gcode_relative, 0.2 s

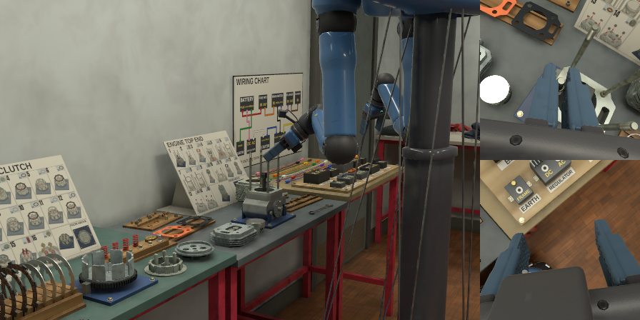R 363 -389 1065, 44 -27 -86, -26 -95 17, 70. L 379 185 1016, 60 48 -64, 63 -78 0, 11. Base. Camera -1048 1665 1349, 72 -68 -17, -69 -73 0

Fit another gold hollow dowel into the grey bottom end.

T2 G91 G1 X0.1 Y0.2 Z-32.6 A0.0 B0.0 C0.0 S0.0
